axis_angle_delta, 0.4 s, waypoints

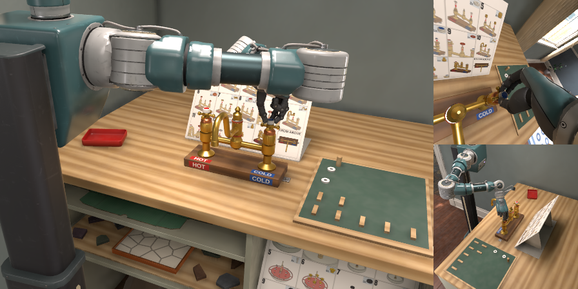R 465 -380 1052, -1 0 -100, 60 -80 -1, 13, tips 16 33 124, 24 60 125, 5 63 126, -10 43 55, -22 41 51. Base. Camera -636 -498 1512, 87 22 -45, 25 -97 2

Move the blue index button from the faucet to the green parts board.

position: 0.0 0.0 1.0; rotation: 0.38 -0.27 0.89 0.4; gripper: 0.1; thumb: 0.1 2.6 -1.1; index: -0.3 -1.2 -0.5; middle: 0.0 -1.6 -0.7; ring: 0.0 0.0 0.0; little: 0.0 0.0 0.0
base: 0.0 0.0 0.0
